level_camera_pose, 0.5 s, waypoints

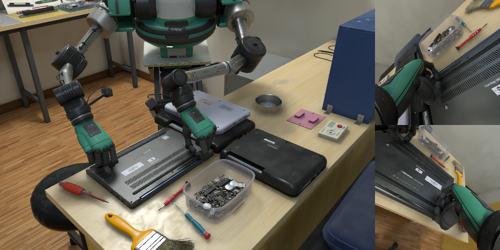R -236 571 742, 2 100 -2, 69 -2 -72, 0, tips 18 35 105, 20 52 106, 6 46 62, -10 43 56, -22 42 51. L 16 571 784, 0 100 -1, -69 1 72, 0, tips 19 -36 105, 21 -54 107, 6 -45 62, -10 -43 56, -22 -42 51. Base. Camera 584, -1 51 86, 100 2 0
R441643436502600498569498428000t500500500i500500500m500500500r500500500l500500500 L504643446500600499431501572000t500500500i500500500m500500500r500500500l500500500 B500500500

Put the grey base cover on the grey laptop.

R440644436501600500569499428000t500499500i500502500r500499500 L504643446500600500432500573000t500501500i500499500
